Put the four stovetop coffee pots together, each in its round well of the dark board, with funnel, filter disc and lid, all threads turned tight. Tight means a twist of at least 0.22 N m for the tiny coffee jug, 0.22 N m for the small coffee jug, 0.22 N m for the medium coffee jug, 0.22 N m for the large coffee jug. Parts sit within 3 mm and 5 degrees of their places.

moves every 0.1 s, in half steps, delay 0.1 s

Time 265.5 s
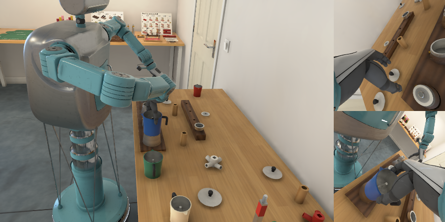C529 R494650498501600499476501597080t515500624i522595625m504594625e469580417 L499663608500600500405500532074t515498624i521409626m504409625e429580657

R499510503500544500500e499442504
R499510503500540500500e505438517
R500512500501540502500t503530499e508438525
R500510500501538502500e507456521
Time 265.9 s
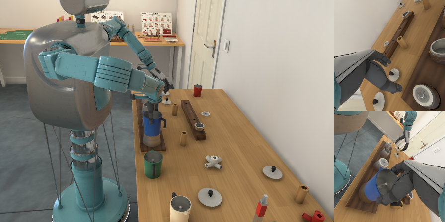C529 R494650498501600499517501599080t515499624i522594625m503594625e469564418 L499664608500600500405500532074t515498624i521409626m504409625e429580657

R496512501501542502500
R496512501501548502500
R498510501500550500500
R500510500500552500500
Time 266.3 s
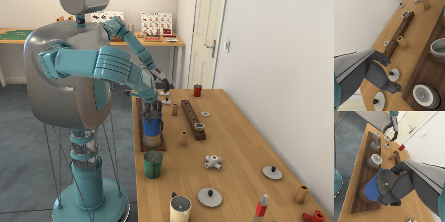C529 R494650498500600499543501590080t514499624i521594625m503594625e468565416 L500664608500600500405500532074t515498624i521409626m504409625e429580657

R499512503500560500500e502558493
R499512503500584500500e516564516
R501512502500608500500e535566544
R501512502500618500500t502530499e550560572
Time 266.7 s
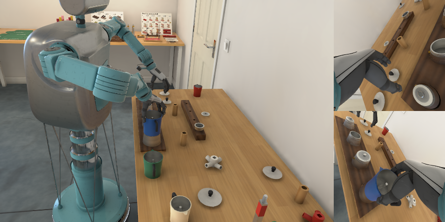C529 R494650498500600499586501551080t514500624i521594625m503594625e470581418 L500663608500600500405500532074t515498624i521409626m504409625e429580657

R501512502500620500500e552558592
R501512502500618500500e547550603
R501510502500604500500e540518599
R501510502498560501500e524498562
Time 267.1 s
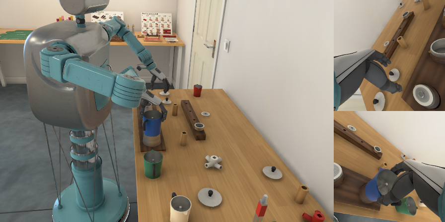C529 R494650498499600501597501477080t513500624i521594625m503594625e478588432 L499663608500600500405500532074t515498624i521409626m504409625e429580657

R500510500498520501500
Rt506530499
hold
R501508502t503520501i499488501m501494500
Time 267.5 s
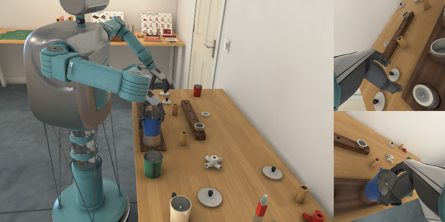C529 R494650498500600500588500452080t513500624i522594625m503594625e481588440 L499663608500600500405500532074t515498624i521409626m504409625e429580657

R501502502t500505500i500497500m500499500e504492505
R503498501t499499500i500501500m500501500e504484505
Rt499499500i500501500m500501500
R500498500t499498500i500502500m500502500
